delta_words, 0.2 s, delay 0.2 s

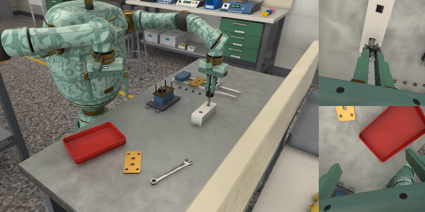R -173 415 772, 0 100 -1, -99 0 -16, 110. L 219 502 980, -1 100 0, -80 -1 60, 11. Base. Camera 629, 0 51 86, 100 0 0

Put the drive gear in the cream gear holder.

R right 0 L down 4 tipaway 0 close 11 B500500500
